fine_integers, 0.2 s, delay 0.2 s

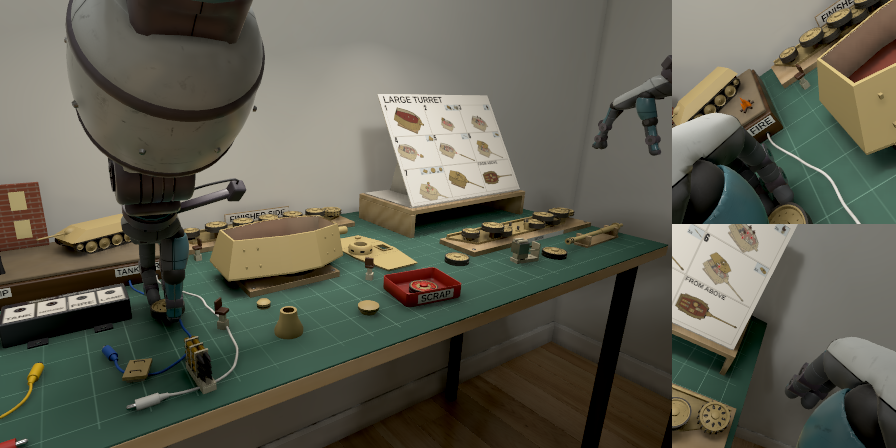R 629 -293 221, 0 0 -100, 100 0 0, 119, tips 21 -14 152, 30 130 154, 6 130 155. L 528 789 28, 1 0 -100, -98 -19 0, 44, tips 21 -24 153, 30 -88 154, 5 -88 154. Camera -134 772 331, 89 -35 -28, -36 -93 1
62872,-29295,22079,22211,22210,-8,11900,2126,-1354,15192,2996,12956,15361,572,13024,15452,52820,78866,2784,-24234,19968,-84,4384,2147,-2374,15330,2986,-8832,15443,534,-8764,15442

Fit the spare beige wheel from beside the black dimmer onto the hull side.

62840,-29328,22082,22209,22214,0,11900,2124,-1353,15192,2996,12954,15362,572,13022,15453,52843,78132,10046,-24224,19937,-122,2908,2204,-3007,15242,2979,-8392,15412,637,-8547,15431
